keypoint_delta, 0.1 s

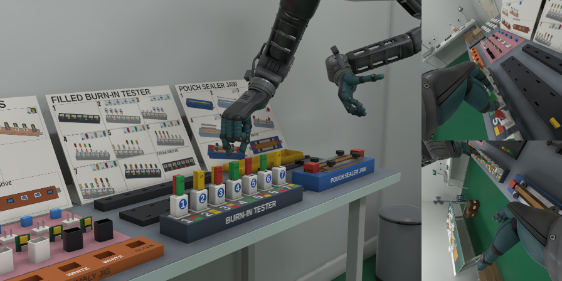R 451 135 1481, 58 -2 -81, -59 68 -44, 96, tips 15 -12 123, 21 106 124, 4 106 125, -13 107 122. L 58 240 1198, -4 100 4, 74 0 67, 15, tips 15 -26 125, 15 -68 125, 7 -42 72, -10 -40 65. Base. Camera 391, 0 18 98, 100 0 0

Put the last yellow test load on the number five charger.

R500500501t500500500i500500500m500500500r500500500 L503516552495501494501500501t500500500i500500500m500500501r500500500 B500500500
